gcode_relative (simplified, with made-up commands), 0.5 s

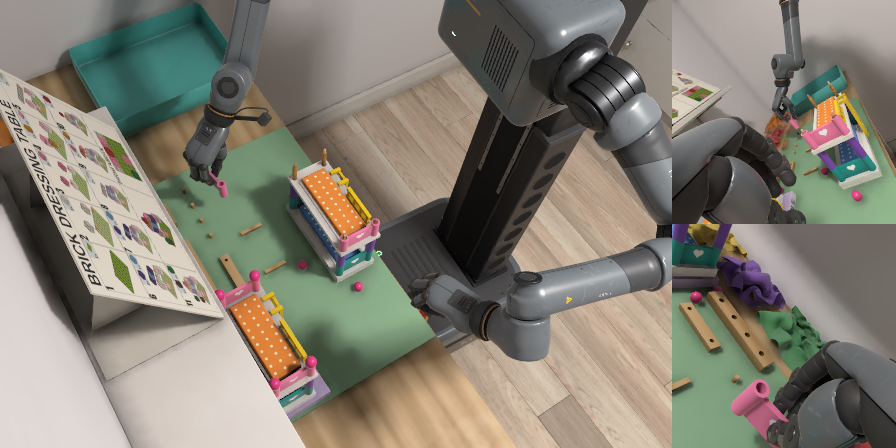R 605 -202 118, 0 0 -100, 91 41 0, 0, tips 17 39 123, 24 57 125, 6 53 125, -13 40 59. L 395 309 247, 12 -32 -94, -36 87 -34, 22, tips 17 -28 124, 25 -67 124, 6 -66 124, -13 -40 66. Base. Camera 860 647 1415, -29 -41 -86, -87 49 6

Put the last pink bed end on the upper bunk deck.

T1 G91 G1 X-43.6 Y23.6 Z50.3 A0.1 B-0.2 C19.5 S0.0
T1 M100 (index) -0.5 -0.9 -0.6
T1 M100 (ring) -0.1 1.0 -1.5
